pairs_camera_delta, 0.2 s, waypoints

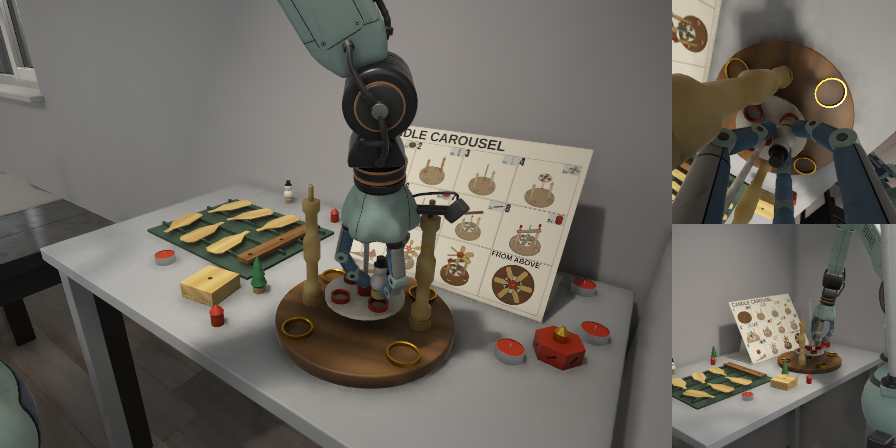R 60 75 572, 7 82 57, -63 48 -61, 22, tips 0 -18 146, 16 9 146, -17 10 146. Base. Camera 399, 1 -92 -40

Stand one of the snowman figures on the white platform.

position x=+0 y=+2 z=+1 rotation rx=+0.0 ry=+0.2 rz=+0.3 grip=-15 thumb thumb_x=+0 thumb_y=+7 thumb_z=-3 index index_x=-10 index_y=-5 index_z=-5 middle middle_x=+9 middle_y=-5 middle_z=-4
